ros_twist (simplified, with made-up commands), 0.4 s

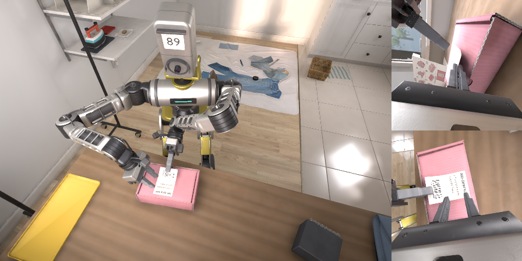R 430 -119 117, 11 48 -87, 98 -19 2, 34. L 366 -65 91, 92 -18 -34, -34 6 -94, 0. Base. Camera 803 41 850, -65 1 -76, 2 100 0

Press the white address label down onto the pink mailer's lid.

right_twist: {linear: {x: 0.016, y: 0.084, z: -0.078}, angular: {x: 0.00, y: 0.00, z: 0.00}}
right_gripper: {position: 0.034}
left_twist: {linear: {x: 0.000, y: 0.000, z: 0.000}, angular: {x: 0.00, y: 0.00, z: 0.00}}
left_gripper: {position: 0.000}
cmd_vel: {linear: {x: 0.000, y: 0.000}, angular: {z: 0.000}}
